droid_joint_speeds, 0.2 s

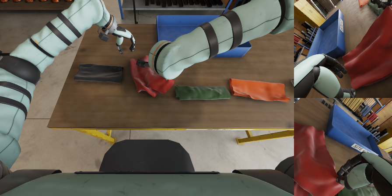R joints 112 44 -98 126 105 -108 173, 419 -81 103, -3 4 -100, 85 -53 -4, 0, tips 13 39 103, 17 50 105, 4 51 104. L joints 72 43 -46 83 107 -86 11, 577 96 108, -5 6 -100, -48 88 7, 36, tips 12 -14 104, 18 -63 105, 3 -63 105. Torso joints 234. Base. Head 0 55. Camera 134 0 478, 46 0 -89, 0 -100 0

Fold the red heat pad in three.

[0.07, 0.01, -0.02, 0.03, 0.04, 0.04, 0.00, 1.00, 0.000, 0.000, 0.000, 0.000, 0.000, 0.000, 0.000, 0.000, 0.000, 0.03, -0.02, 0.00, -0.02, 0.00, -0.01, 0.01, 0.55, 0.000, 0.000, 0.000, 0.000, 0.000, 0.000, 0.000, 0.000, 0.000, -0.007, 0.000, 0.000, 0.00, 0.00, 0.00]
